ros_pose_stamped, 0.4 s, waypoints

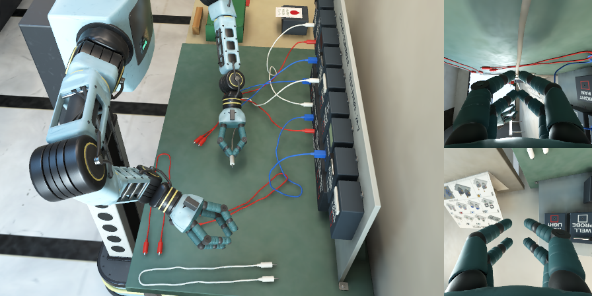R 352 -421 226, 87 -31 -38, 34 94 0, 18, tips 19 -17 131, 19 17 131, -19 17 131, -19 -17 131. L 346 -50 78, 7 -84 -54, 100 8 0, 3, tips 18 8 131, 19 -11 132, -19 -6 131, -19 6 131. Base. Camera 385 -908 1112, -5 64 -76, 100 8 0
right_pose: {position: {x: 0.3517, y: -0.4208, z: 0.2264}, orientation: {x: 0.143, y: 0.818, z: -0.096, w: 0.549}}
right_gripper: {position: 0.0177}
right_thumb: {thumb_x: 0.0186, thumb_y: -0.0168, thumb_z: 0.1309}
right_index: {index_x: 0.0186, index_y: 0.0172, index_z: 0.1311}
right_middle: {middle_x: -0.0186, middle_y: 0.0169, middle_z: 0.1309}
right_ring: {ring_x: -0.0186, ring_y: -0.0171, ring_z: 0.1310}
left_pose: {position: {x: 0.3457, y: -0.0499, z: 0.0778}, orientation: {x: 0.595, y: 0.643, z: -0.326, w: 0.355}}
left_gripper: {position: 0.0028}
left_thumb: {thumb_x: 0.0183, thumb_y: 0.0078, thumb_z: 0.1308}
left_index: {index_x: 0.0186, index_y: -0.0111, index_z: 0.1315}
left_middle: {middle_x: -0.0186, middle_y: -0.0064, middle_z: 0.1306}
left_ring: {ring_x: -0.0186, ring_y: 0.0062, ring_z: 0.1306}
base: {forward: 0.0000, left: 0.0000, turn_left: 0.000}

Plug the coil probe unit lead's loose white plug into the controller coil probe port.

right_pose: {position: {x: 0.3514, y: -0.4208, z: 0.2265}, orientation: {x: 0.143, y: 0.818, z: -0.096, w: 0.549}}
right_gripper: {position: 0.0178}
right_thumb: {thumb_x: 0.0186, thumb_y: -0.0171, thumb_z: 0.1307}
right_index: {index_x: 0.0186, index_y: 0.0172, index_z: 0.1305}
right_middle: {middle_x: -0.0186, middle_y: 0.0167, middle_z: 0.1307}
right_ring: {ring_x: -0.0186, ring_y: -0.0169, ring_z: 0.1307}
left_pose: {position: {x: 0.3547, y: -0.0539, z: 0.0926}, orientation: {x: 0.426, y: 0.764, z: -0.232, w: 0.425}}
left_gripper: {position: 0.0000}
left_thumb: {thumb_x: 0.0183, thumb_y: 0.0018, thumb_z: 0.1288}
left_index: {index_x: 0.0186, index_y: 0.0000, index_z: 0.1275}
left_middle: {middle_x: -0.0186, middle_y: 0.0006, middle_z: 0.1276}
left_ring: {ring_x: -0.0186, ring_y: -0.0018, ring_z: 0.1276}
base: {forward: 0.0001, left: 0.0000, turn_left: 0.000}
